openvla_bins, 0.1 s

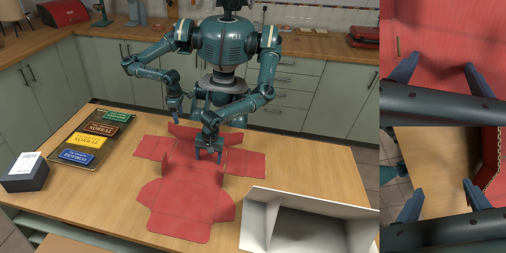R -54 -48 1191, 13 79 60, -23 61 -76, 68. L 79 139 1043, 0 78 63, -96 -17 21, 80. Base. Camera 778, 0 -78 -63

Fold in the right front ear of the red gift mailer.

119 131 124 128 128 128 158 128 128 128 128 128 128 185 128 128 128
